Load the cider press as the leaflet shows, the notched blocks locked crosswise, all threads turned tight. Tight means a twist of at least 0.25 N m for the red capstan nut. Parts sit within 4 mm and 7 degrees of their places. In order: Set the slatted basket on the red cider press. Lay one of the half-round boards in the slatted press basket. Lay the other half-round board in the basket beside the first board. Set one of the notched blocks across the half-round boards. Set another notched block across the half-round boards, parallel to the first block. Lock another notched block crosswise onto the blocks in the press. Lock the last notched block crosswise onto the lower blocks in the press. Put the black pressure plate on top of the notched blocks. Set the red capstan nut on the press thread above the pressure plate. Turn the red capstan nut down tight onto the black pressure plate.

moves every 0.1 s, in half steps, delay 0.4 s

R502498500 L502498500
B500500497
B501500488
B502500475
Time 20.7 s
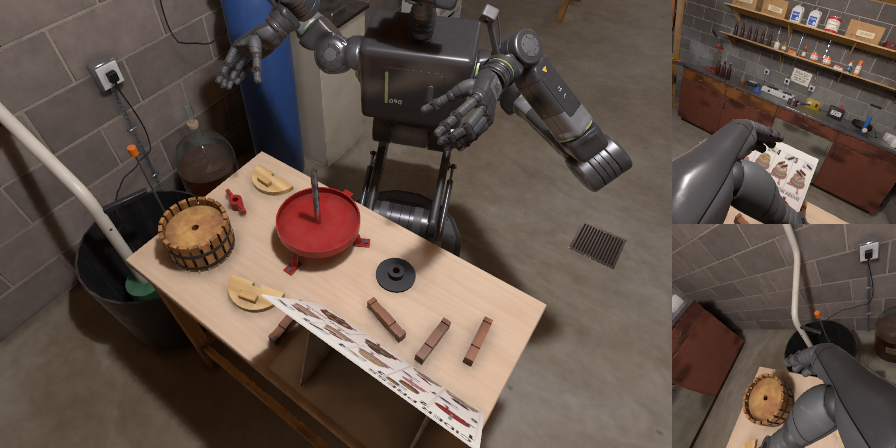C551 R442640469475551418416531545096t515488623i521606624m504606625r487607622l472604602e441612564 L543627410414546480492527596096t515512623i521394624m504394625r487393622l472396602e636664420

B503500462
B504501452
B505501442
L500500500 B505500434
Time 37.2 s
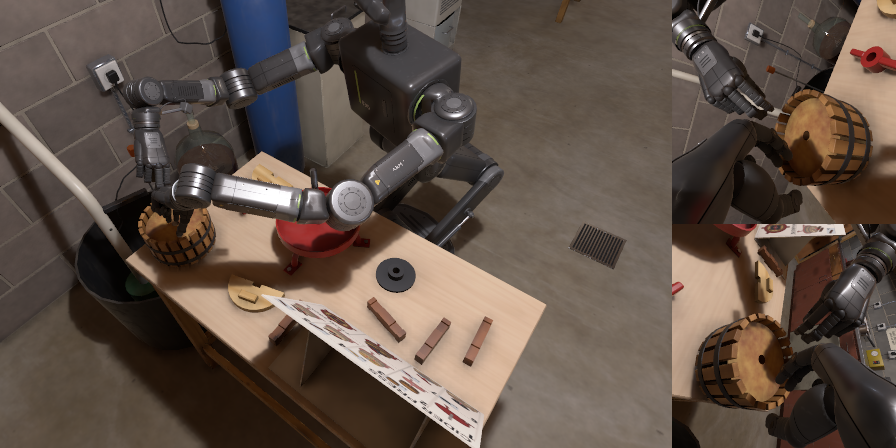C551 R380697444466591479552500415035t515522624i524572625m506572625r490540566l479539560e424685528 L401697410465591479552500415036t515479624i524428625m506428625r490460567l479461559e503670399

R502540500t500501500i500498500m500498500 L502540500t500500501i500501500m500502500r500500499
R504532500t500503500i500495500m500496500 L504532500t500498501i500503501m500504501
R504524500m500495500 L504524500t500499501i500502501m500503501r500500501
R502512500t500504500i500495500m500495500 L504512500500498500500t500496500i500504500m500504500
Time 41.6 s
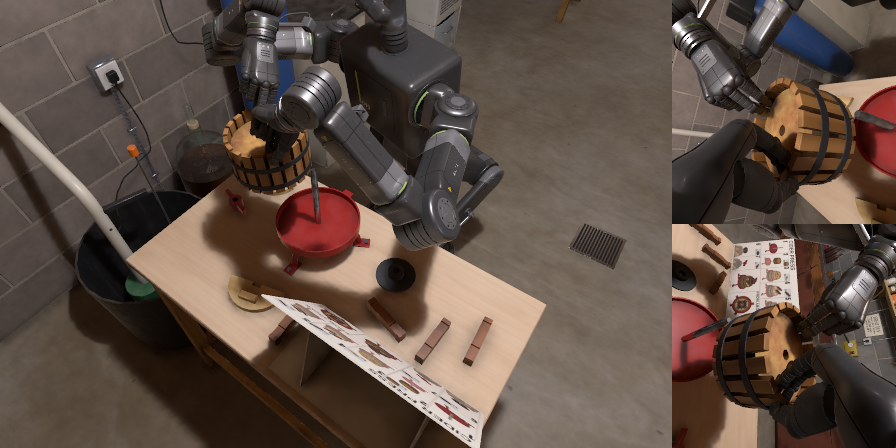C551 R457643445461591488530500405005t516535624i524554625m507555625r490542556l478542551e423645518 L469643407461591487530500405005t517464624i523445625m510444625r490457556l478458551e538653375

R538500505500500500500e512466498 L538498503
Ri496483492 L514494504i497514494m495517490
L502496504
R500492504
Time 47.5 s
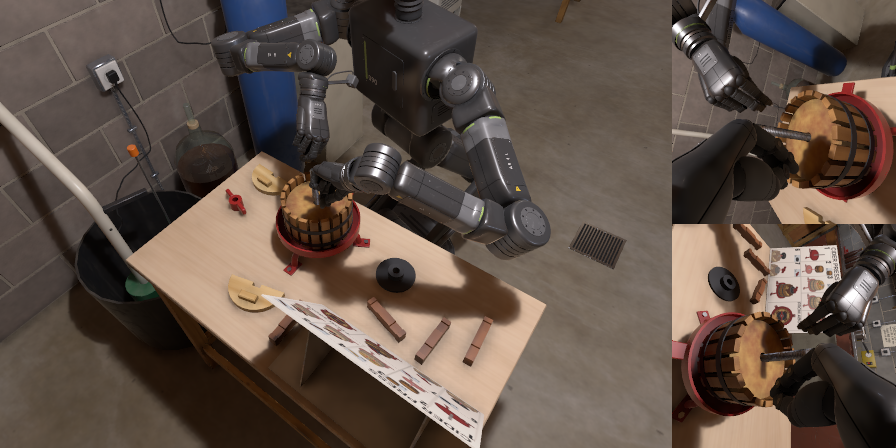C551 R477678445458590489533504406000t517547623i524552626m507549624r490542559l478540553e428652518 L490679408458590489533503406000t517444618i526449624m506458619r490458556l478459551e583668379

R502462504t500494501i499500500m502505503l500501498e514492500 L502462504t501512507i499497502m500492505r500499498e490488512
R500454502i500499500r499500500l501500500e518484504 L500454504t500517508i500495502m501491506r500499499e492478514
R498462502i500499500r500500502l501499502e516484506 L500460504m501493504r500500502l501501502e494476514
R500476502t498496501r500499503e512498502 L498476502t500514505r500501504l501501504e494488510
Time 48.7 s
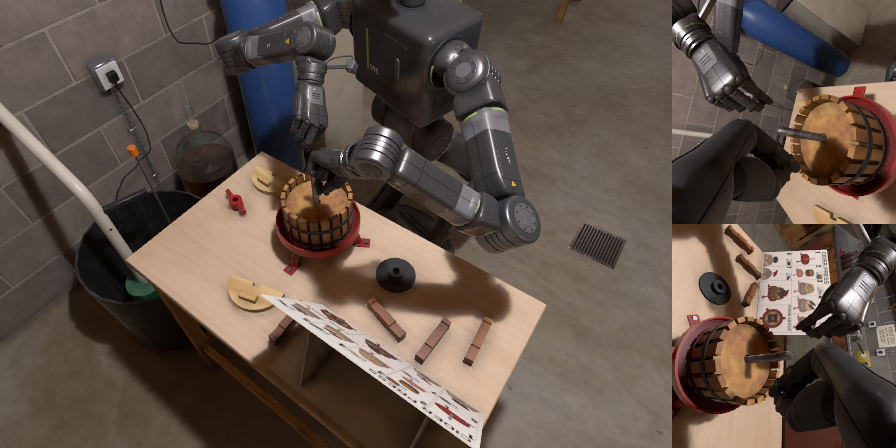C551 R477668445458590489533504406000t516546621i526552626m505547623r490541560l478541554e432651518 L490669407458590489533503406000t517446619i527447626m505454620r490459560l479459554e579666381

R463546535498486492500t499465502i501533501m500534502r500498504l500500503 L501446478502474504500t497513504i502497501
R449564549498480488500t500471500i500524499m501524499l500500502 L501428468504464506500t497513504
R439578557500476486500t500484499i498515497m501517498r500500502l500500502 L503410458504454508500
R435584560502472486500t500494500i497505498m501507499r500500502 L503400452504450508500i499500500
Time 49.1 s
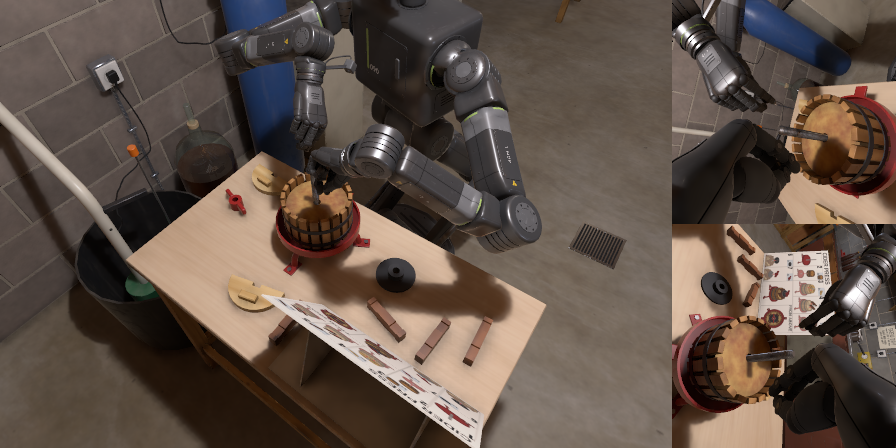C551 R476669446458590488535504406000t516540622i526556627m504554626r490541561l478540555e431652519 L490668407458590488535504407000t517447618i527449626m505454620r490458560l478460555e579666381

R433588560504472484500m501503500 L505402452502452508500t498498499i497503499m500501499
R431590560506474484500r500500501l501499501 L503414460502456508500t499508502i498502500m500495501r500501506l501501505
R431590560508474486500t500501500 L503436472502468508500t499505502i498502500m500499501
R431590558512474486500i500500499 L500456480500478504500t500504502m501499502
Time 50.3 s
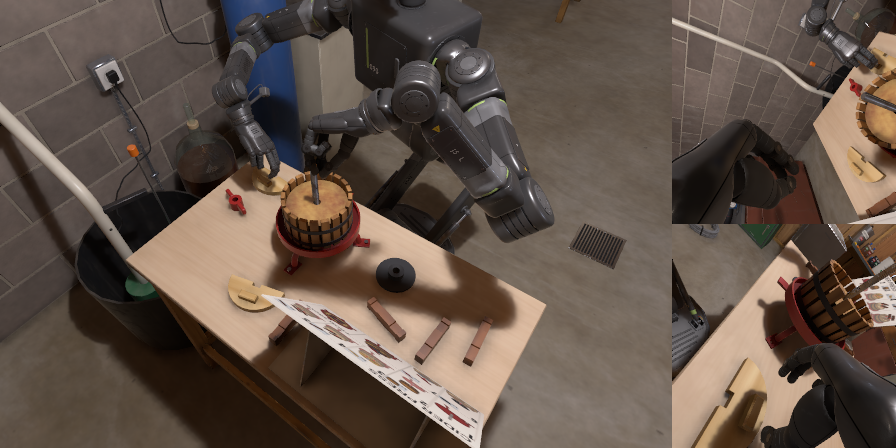C551 R442716476491599490573500432061t515508624i523585625m507584625r490540566l479540559e434667571 L491636390462587468580513441000t514461624i525449626m506448625r490459566l479461560e579650376

Lt502484492i497508496m499508495r500500497l501500497
Lt501494497i497501499m500503498r500500497l501499498
Lt500505502i499497502m501499501r500500497l501499498
L502498500t500505502r500500497l500500498
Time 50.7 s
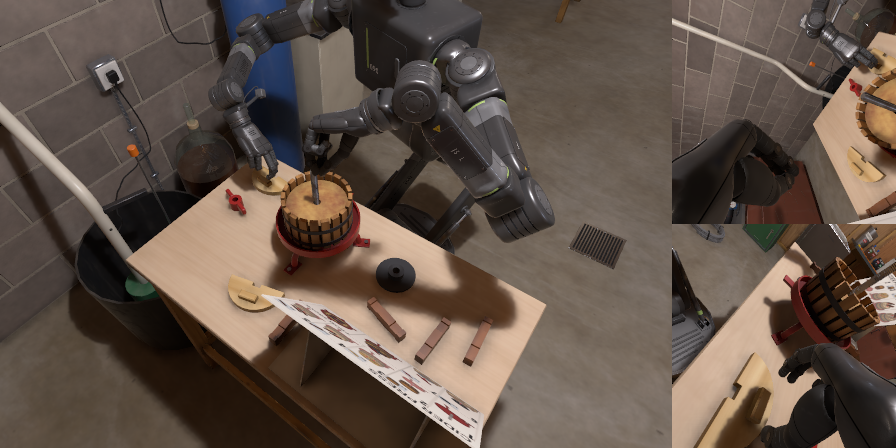C551 R441718477492599491574500433061t515509625i523584625m507584625r490540566l479540559e435667571 L491636390462587468579513441000t514456623i524452625m505450624r490459564l479461558e579650376

Lr500499497l500500498
Lr500499499
Lt500503500m500499500l500499500
Ll500500501
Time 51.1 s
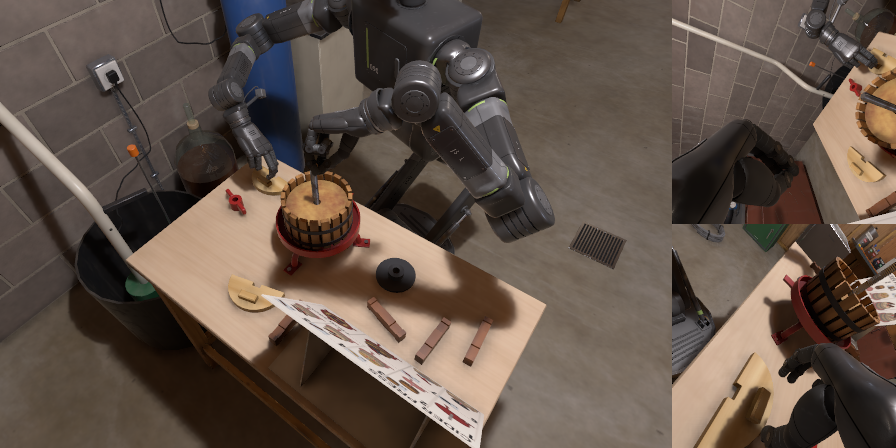C551 R441718477492599491574500433061t515509625i523584625m507584625r490540566l479540559e434667571 L491636390462587468579513441000t515454622i524450625m505449624r490459561l479460555e579650376

Li500499500r500500501
R500506502500498500500i500499500 Li500499500
R500518502t500506500i500496501m500497500r500501499
R500532502502498500500t500500499i500499500m500499500r500501500 Lt500503501
R500540502500498500500t500507500i500496500m500496500r500500499l500500499
R502540502500498500500t500501500i500499500m500499500r500500501l500499500 Li500501500
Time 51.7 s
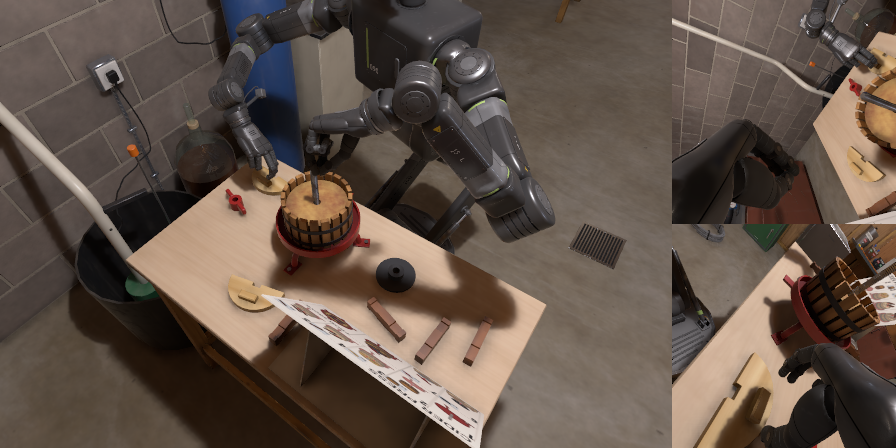C551 R441718477492599491574500433061t515509625i523584625m507584625r490540566l479540559e434667571 L491636390462587468579513441000t515455621i525451625m505449624r490459560l479460554e579650376

R502534502t500505500i500495500m500495500
R500524502t500504500i500495500m500495500l500500501
R500512502 Lt500501500
Rt500504500i500495500m500495500
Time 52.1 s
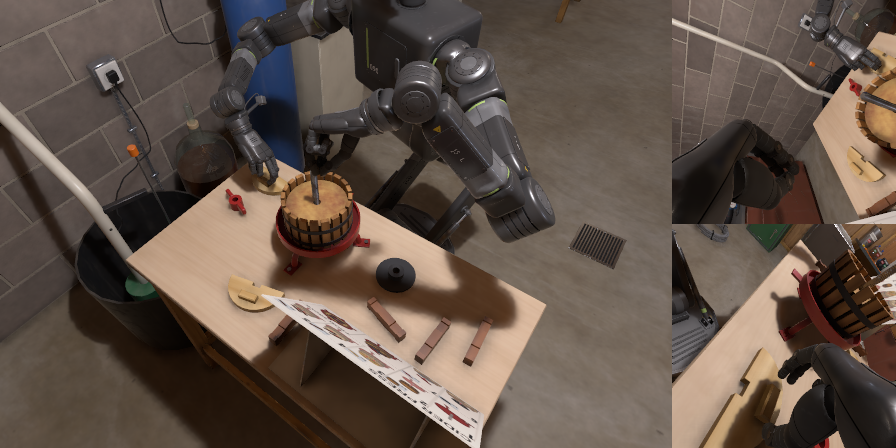C551 R441724477492599491575500434054t515513624i523581625m507582625r490540565l479540559e435670571 L491636389462587468579513441000t515456622i525449626m505449624r490459560l479460554e579650376

Rt500504500m500495500 Lm500501500
Rt500499500i500495500 Lt500500501i499501500
Ri500495500m500501500
Ri500495500
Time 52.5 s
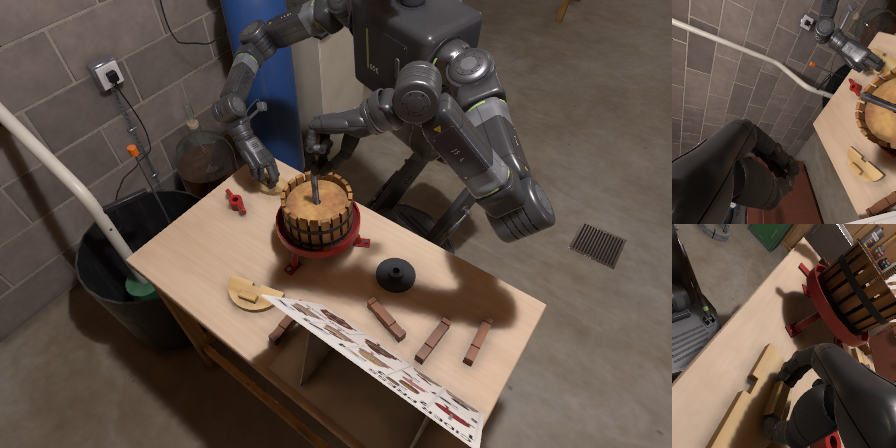C551 R441728477492599491576500435044t515517625i523577625m507576625r490540566l479539560e436672570 L491636390462587468579513441000t515457622i525450626m505449625r490459560l479460554e579650376

Rt500507499i500498499m500497499r500500499 Lt500499500i499501500
Rt501516497i500494498m499492498r500500497l500500498
Rt502524495i499490498m499489497l501500497
Rt502524495i499488498m499489497r500500497 Li500502499m500501499
R500498502m500489497r500500497l501501497 Lt501499500
R500486502r500500497
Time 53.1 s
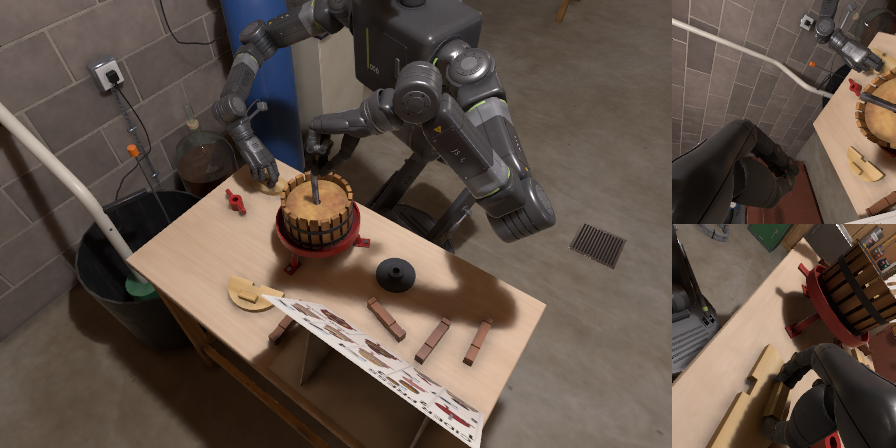C551 R441728477492599491576500435042t515517624i523574625m507574625r490540566l478539560e436672570 L491636390462587468579513441000t515457623i524450626m505449625r490459560l479460554e579650376

R500466500r500500497l500500498
R498438490r500500497l500500498
R499420476
R495412450500498500500r500501497l500501498e475472451
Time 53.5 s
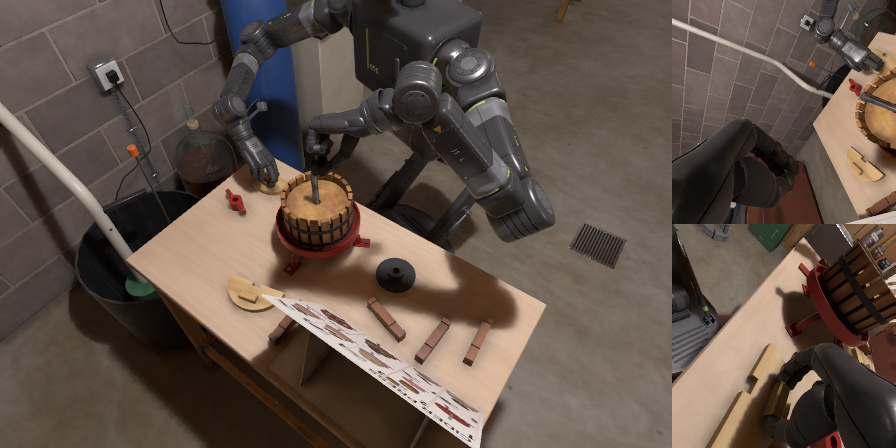C551 R441728477492599491576500435040t515519624i523574625m506573625r490540562l479540556e436672570 L491636390462587468579513441000t515457623i525450625m505449625r490459560l479460554e579650376

R492414424e472474423
R490416408500498500500e474476403
R490418404500498500500r499501499l500501499e478474397
R490420406
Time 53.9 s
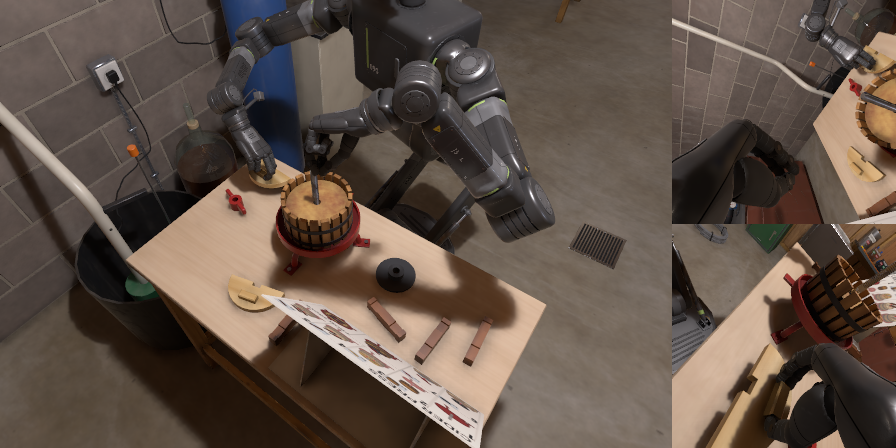C551 R441716474492599491576500435040t515519624i523573625m507573625r490540559l479540553e434669569 L491636390462587468579513441000t515457623i525450625m505449625r490459560l479460554e579650376

R490418406500498500500
R492420408r500501499l500500499 Lt500499500i498502499m501502500
R494418406498498500500
R506424406498498502500
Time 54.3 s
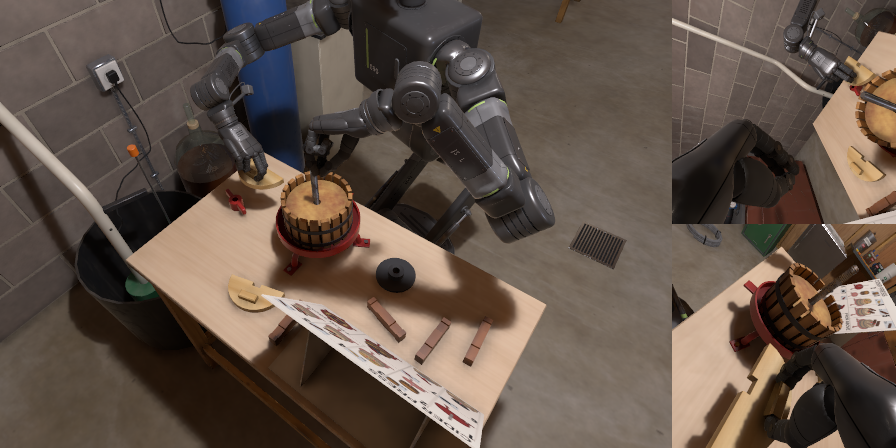C551 R438700456492599491577500436040t515519624i523573625m507573625r490542557l478541552e429663551 L491636389462587468579513441000t515457623i525450625m505449625r490459560l479460554e579650376

R522430407500496502500
R552446415e528460411
R580466426498498500500e528472427
R601492448498498500500 Lt501499500i500503500m499501499
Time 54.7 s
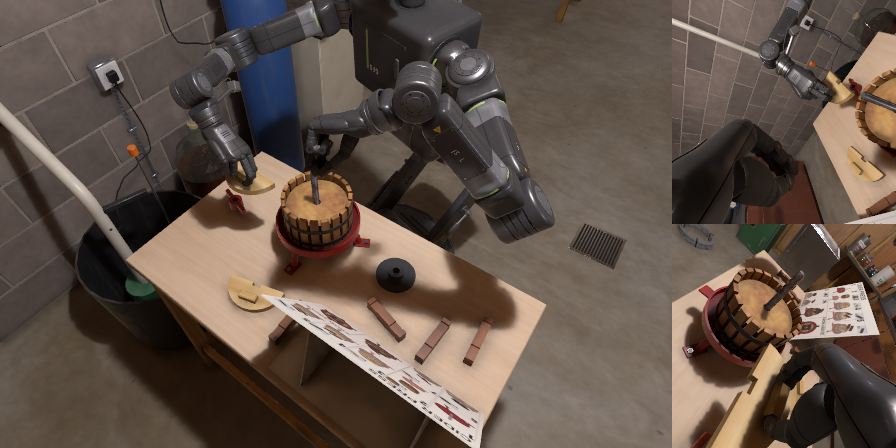C551 R437684436493599491578500437040t515519624i523573625m507573625r490542556l478542551e429655530 L491636389462587468579513441000t515457623i524450625m506449625r490459560l479460554e579651376

R613510469
R612518481500498500500
R604520487
R578516490498498500500
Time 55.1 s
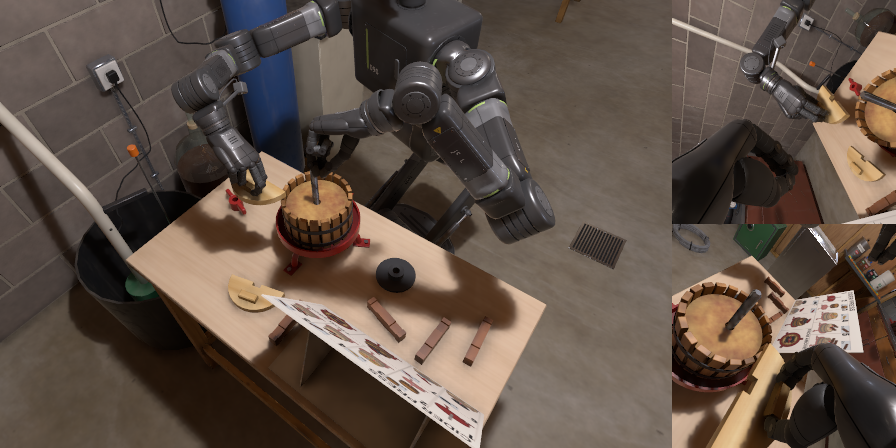C551 R449675419493599491579500438040t515519624i523573625m507573625r490542556l478542551e434647511 L491636389462587468580513441000t515457623i524450625m506449625r490459560l479460554e579650376

R552510495 L500498502t500498500i499502499m501501499
R526504499
R510500502500500498500
hold
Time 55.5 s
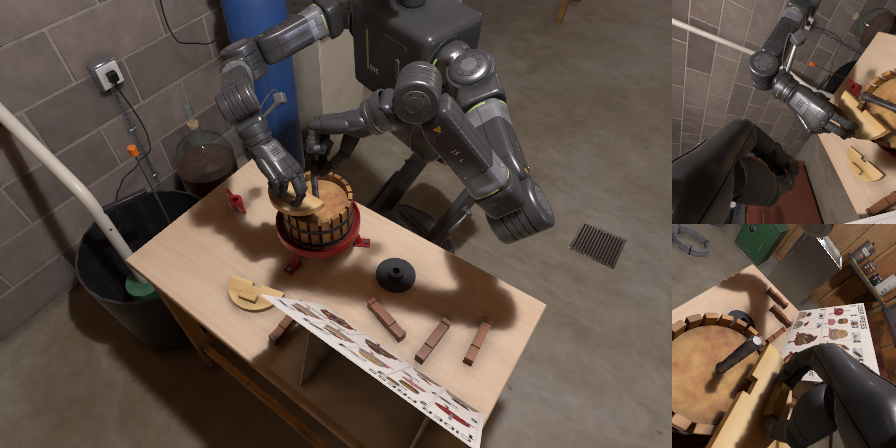C551 R470679414493599492580501439040t515519624i523573625m507573625r490542556l478542551e438650504 L491636389462587468579513441000t515457623i524450626m506449625r490459560l479460554e579650376

Lt501499499m499502499
hold
hold
hold
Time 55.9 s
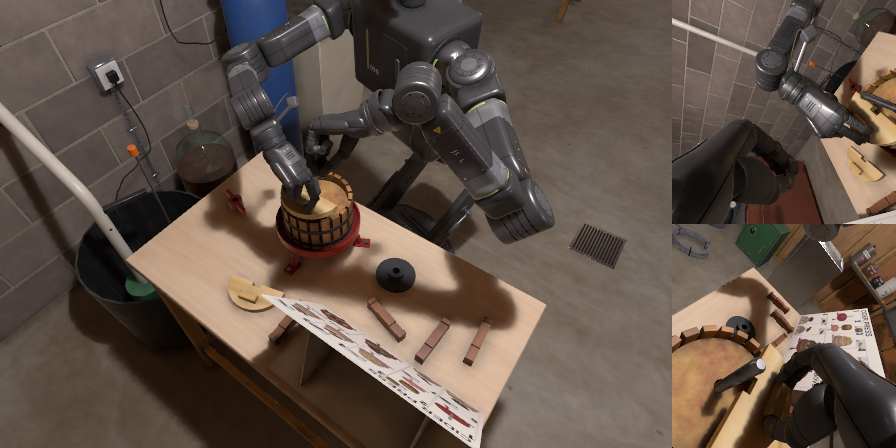C551 R475681414493599491580500440040t515519624i523573625m507573625r490542556l478542551e439651503 L491636389462587468579513441000t515457624i524449626m507448625r490459560l479460554e579651376

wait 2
R504500514
R507504522
R507512522
R506518514
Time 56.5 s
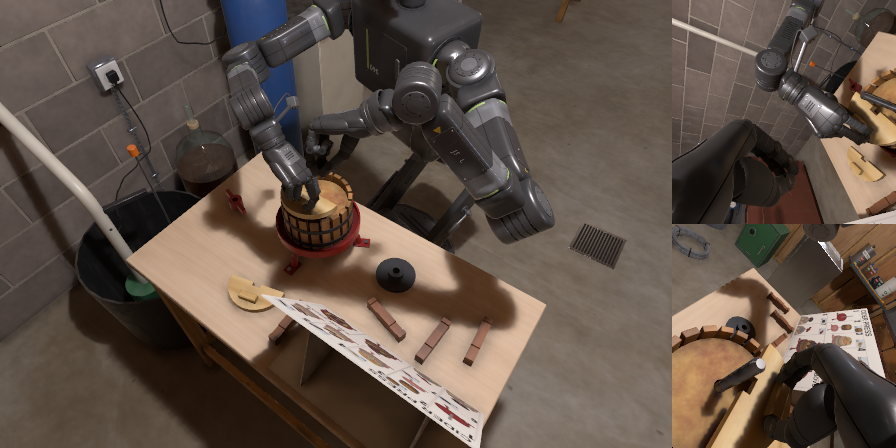C551 R475681414493599491580500440040t515519624i523573625m507573625r490542556l478542551e439651503 L491636389462587468579513441000t515457623i524450625m506449625r490459560l479460554e579651376

R504526508502500500500e500508504
R502530504e502508502
R502530502
R500528502
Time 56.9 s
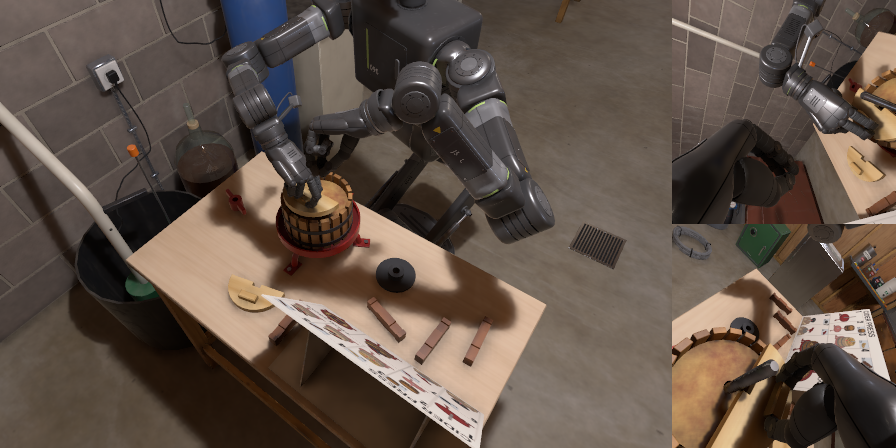C551 R476682417493599491580500440040t515519624i523573625m507573625r490542556l478542551e438653505 L491636389462587468579513441000t515457623i524450625m506449625r490459560l479460554e579651376

R500516504
R500504504
hold
hold
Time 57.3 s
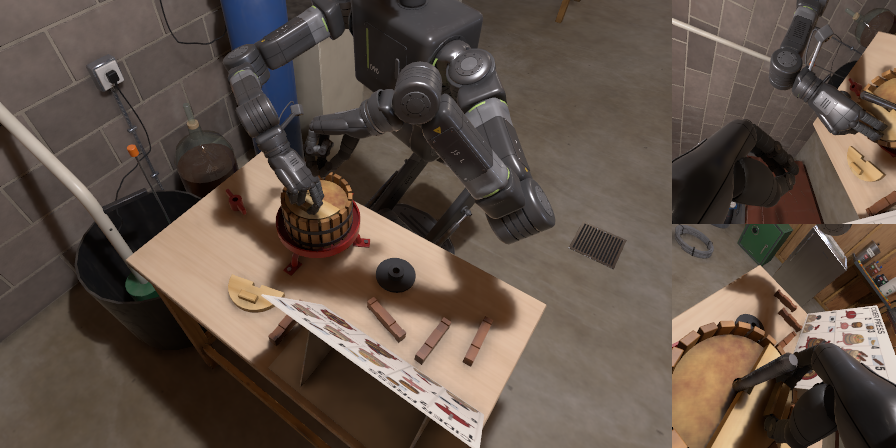C551 R477689417493599492580501440040t515519624i523573625m507573625r490542556l478542551e438655506 L491636389462587468579513441000t515457623i524450625m506449625r490459560l479460554e579650376

Rt500512498i499494499m500494498
Rt501500500i500500501m500499500
R500498502t500499500i500501500m500501500
Rt500499500i500502500m500502500
Rt500499500i500503500m500502500
Rt500498500i500503500m500503500
Rt500496500i500506500m500505500r500500503l500499503
Ri500507500r500499504
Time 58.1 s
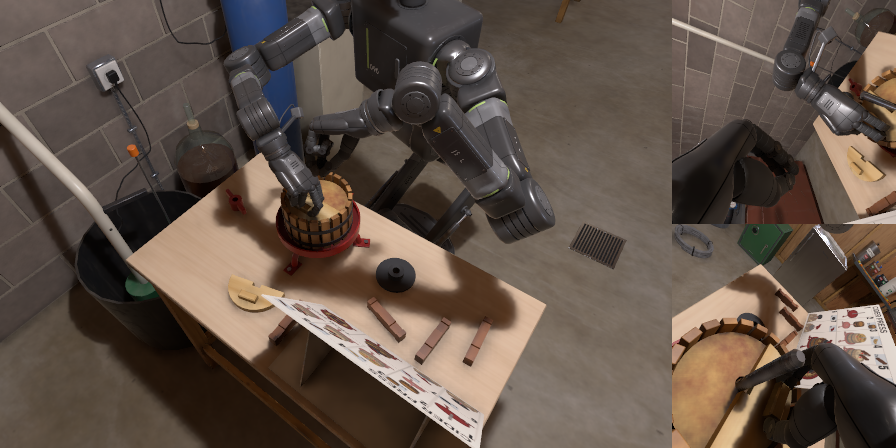C551 R477690417494599492580500440043t516517625i523574626m507574625r490542556l478542551e439657506 L491636389462587468579513441000t515457623i524450625m506449625r490459560l479460554e579650376

Ri501507500r500498507l501498506
hold
Rr500500504l500500503
Rr500500502l500500502
Rr500500502
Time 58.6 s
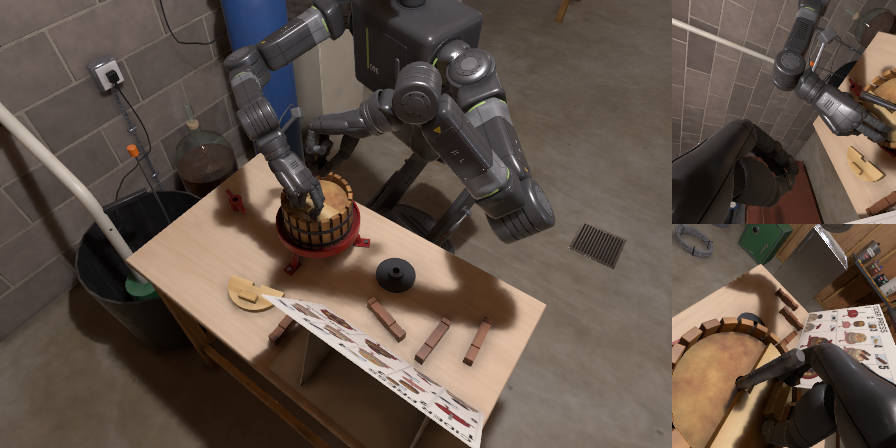C551 R477690417493599492580500440052t515513625i523580625m507580625r490542558l478541553e439656506 L491636389462587468579513441000t515457623i524450625m506449625r490459560l479460554e579650376

Ri499500500
Ri500499500r500500501l501500501
R500496502
R500484502i500498500
R500468502
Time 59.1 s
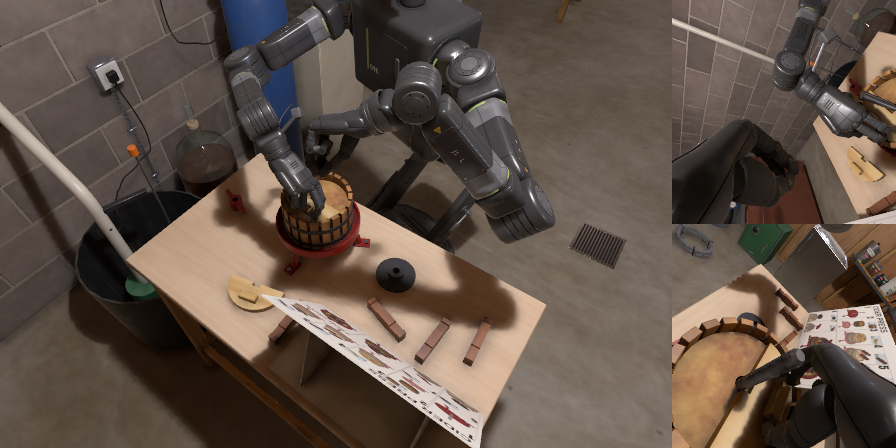C551 R477690417493599492580500440055t515512625i524584625m507581625r490541565l478539559e439656506 L491636389462587468579513441000t515457623i524450625m506449625r490459560l479460554e579650376

R502444504i500498500
R502424504
R500412502
R500410502
R500410502
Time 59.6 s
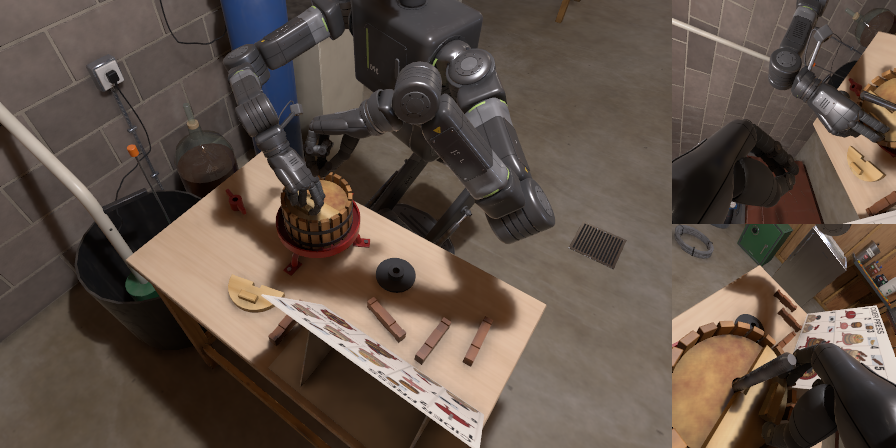C551 R477687417493599492580501440054t515512625i524582625m507581625r490541566l479539559e439655506 L491636389462587468579513441000t515457623i524450625m506449625r490459560l479460554e579650376

R502418504e500446490
R502438504e502458490
R500458502e502472494
R500478502e504488492
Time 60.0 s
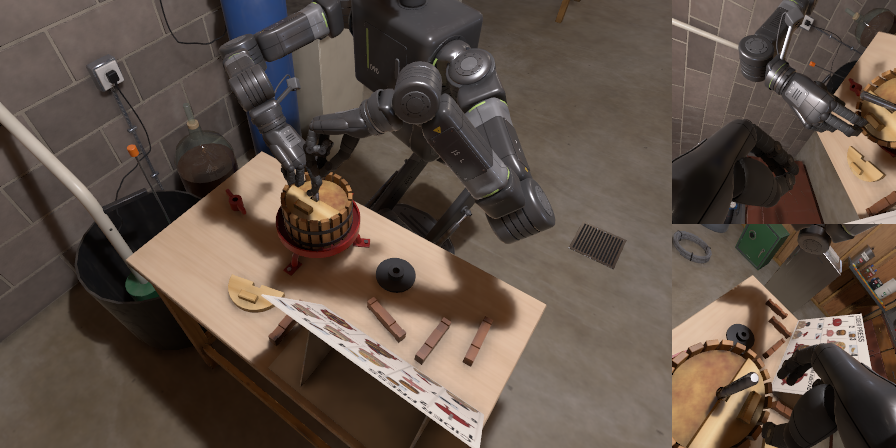C551 R477669417493599492580500440054t515512624i524581625m507581625r490541566l479539559e438647504 L491636389462587468579513441000t515457623i524450625m506449625r490459560l479460554e579650376

hold
hold
hold
hold
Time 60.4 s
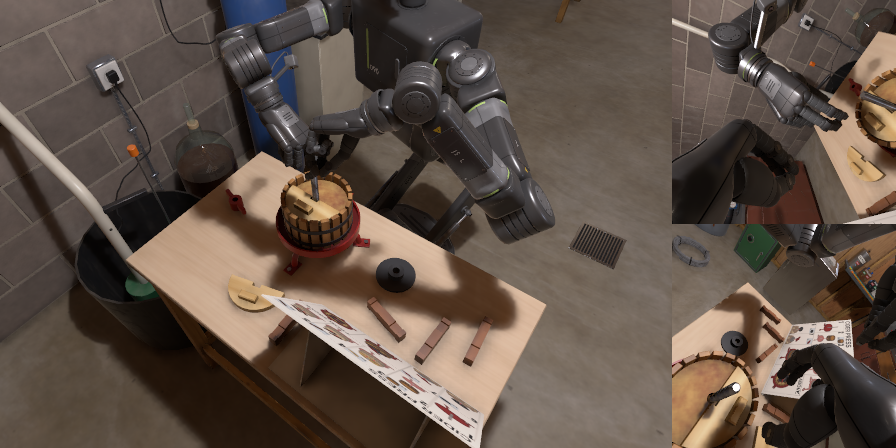C551 R477658417493599492580500440054t515512624i524581625m507581625r490541566l479539559e438639502 L491636389462587468579513441000t515457623i524450625m506449625r490459560l479460554e579650376

hold
B500499505
B500498514
B499496525
B499495535
B499493545
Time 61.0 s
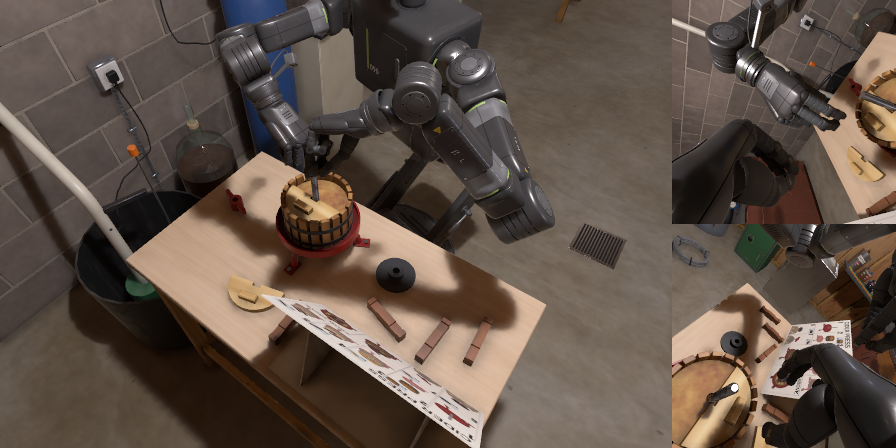C551 R477658417493599492580501440054t515512625i524581625m507581625r490541566l479539559e438638502 L491636389462587468579513441000t515457623i524450625m506449625r490459560l479460554e579650376

B499492553
B499491561
B499490567
B499489573
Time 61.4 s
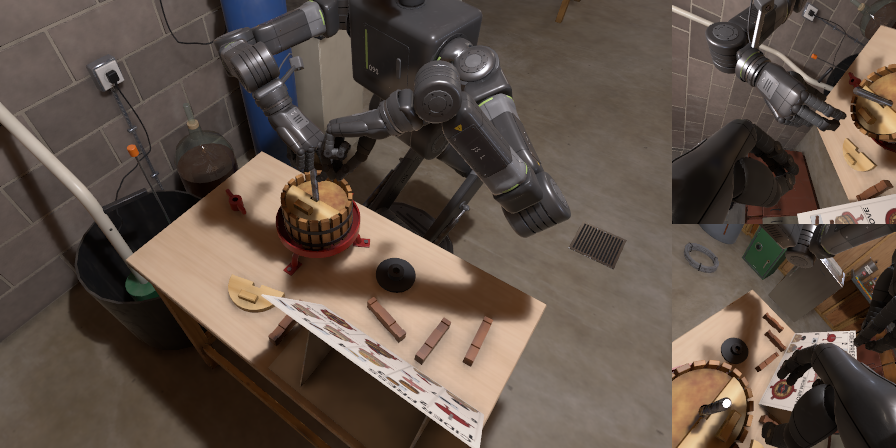C551 R484658413494599491585500447054t515512625i524581625m507581625r490541566l479539559e438638496 L500636387465587465584513448000t515457623i524450625m506449625r490459560l479460554e587650380

B498488577
B498488579
R500498504498500500500 B499488580
B499487581
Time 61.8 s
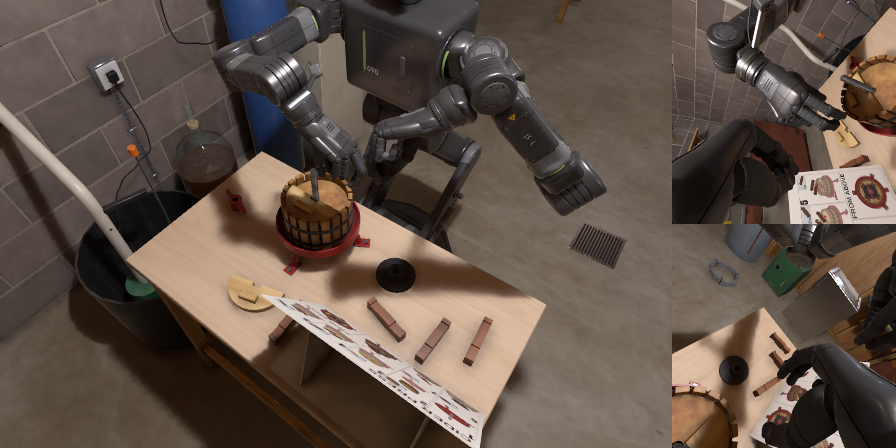C551 R500658407496599491593501464054t515512625i524581625m507581625r490541566l479539559e440638481 L521636384472587459592513464000t515457623i524450625m506449625r490459560l479460554e607650393

B499487580
B499488576
B499489574
B499490569
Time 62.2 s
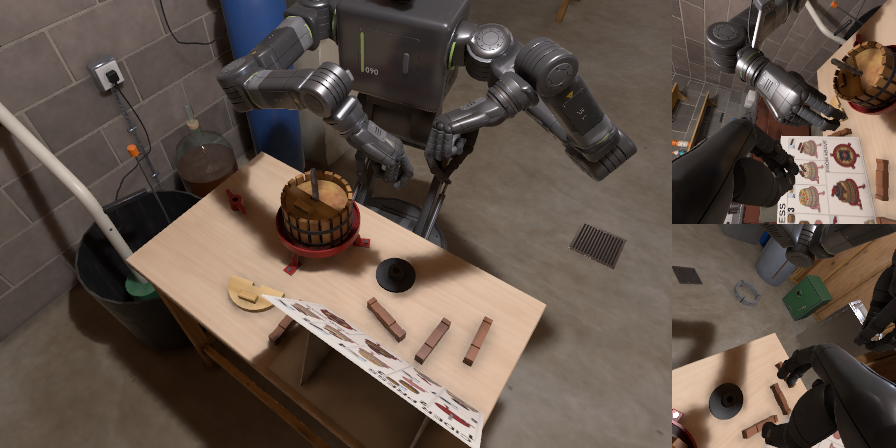C551 R522658404498599489599500487054t515512625i524581625m507581625r490541566l479539559e446638461 L548636387482587453598513487000t515457623i524450625m506449625r490459560l479460554e629650415

B499491561
B499492553
B499493545
B499494537
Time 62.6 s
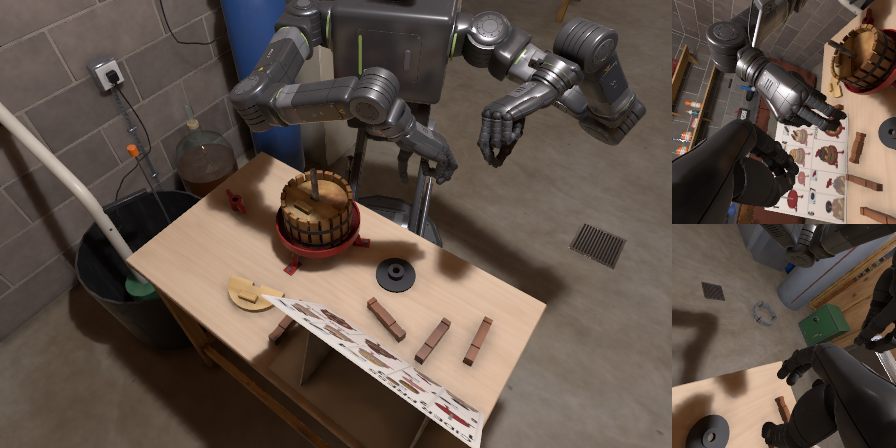C551 R543658406501599489600500509054t515512625i524581625m507581625r490541566l479539559e456638444 L572636395493587451599513510000t515457623i524450625m506449625r490459560l479460554e644650442

B499496527
B500498516
hold
hold
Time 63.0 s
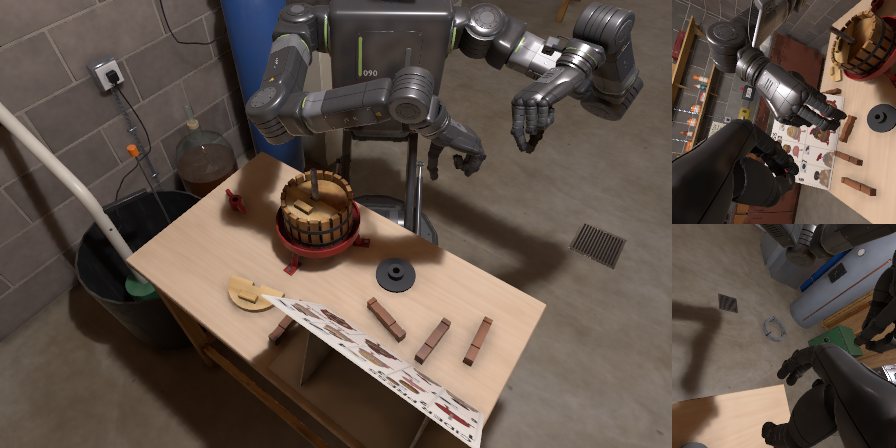C551 R557658410502599489597500524054t515512625i524581625m507581625r490541566l479539559e466638434 L587636404501587450596513525000t515457623i524450625m506449625r490459560l479460554e652650462

hold
hold
hold
hold
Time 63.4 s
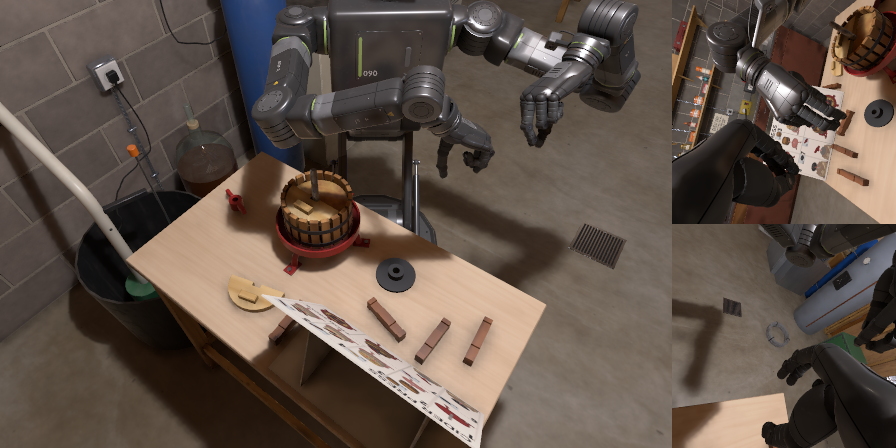C551 R560658411503599489596500528054t515512624i524581625m507581625r490541566l479539559e469638431 L591636406503587450595513528000t515457623i524450625m506449625r490459560l479460554e654650469

hold
R498496502
R498480502
R496462502500502500500t500503500i500497500m500497500
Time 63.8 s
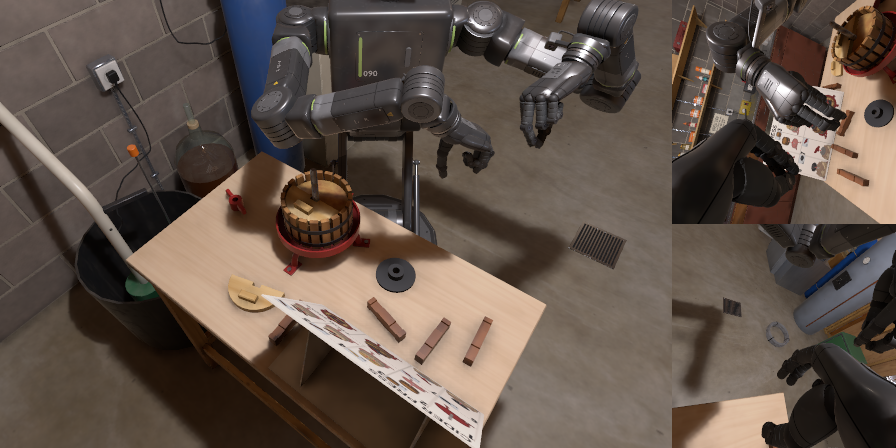C551 R560658411503599489596500528054t515512624i524581625m507581625r490541566l479539559e469638431 L591636406503587450595513528000t515457623i524450625m506449625r490459560l479460554e654650469

R480450498498510498500t500508500i500495500m500495500
R458452493498520496500t500505500i500495500
R424484484496534492500t499504500i500495500m500495500
R401522478496546490500t499504500i500495500m500495500
R389546475496552488500
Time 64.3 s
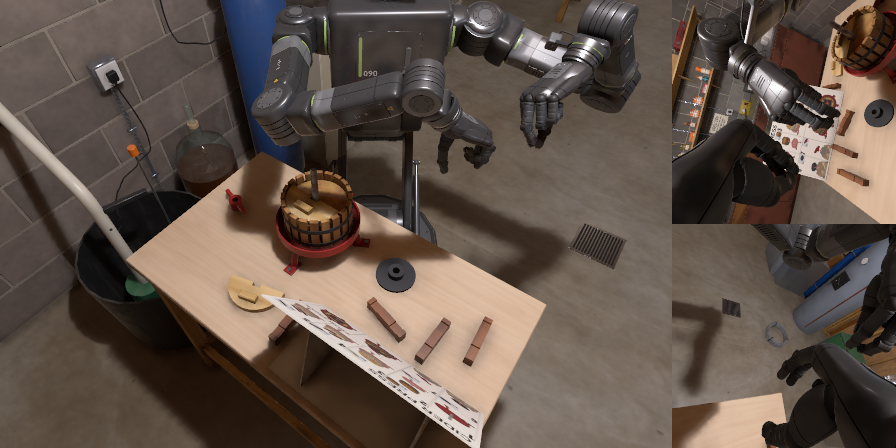C551 R560653411503599489596500527051t516514625i524579625m507579625r490541566l479539559e470636431 L591636406503587450595513528000t515457623i524450625m506449625r490459560l479460554e654650469

R387550475496554488500m500499500e377540543
R391548477496554488500t501510498i499495499m500495499r500500498l500500499e387534551
R393550477496554490500t500502500i500499500m500499500r500500501l500500501
R393550477496554490500t500499500i500501500
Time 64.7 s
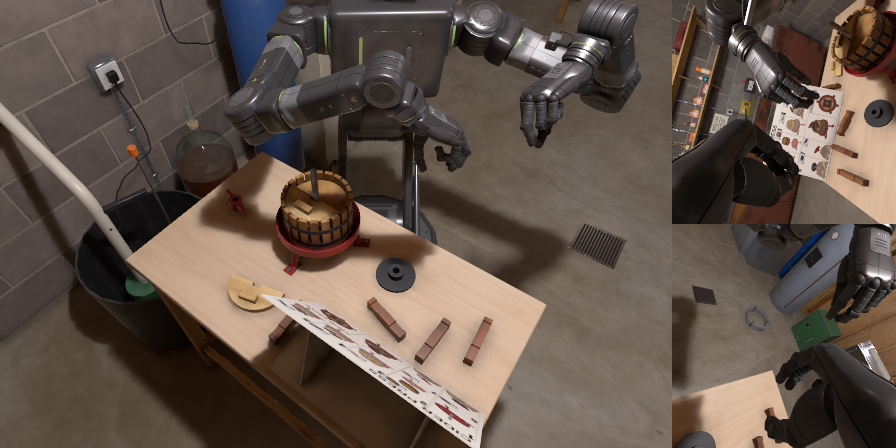C551 R544653407505599486600495502038t515520625i524573625m507573625r490541566l479539559e455637433 L591636406503587450595513528000t515457623i524450625m506449625r490459560l479460554e654650469

R391550475496554488500m500502501l500500501
R389550473496554488500
R391552475498554490500
R393554475500554490500
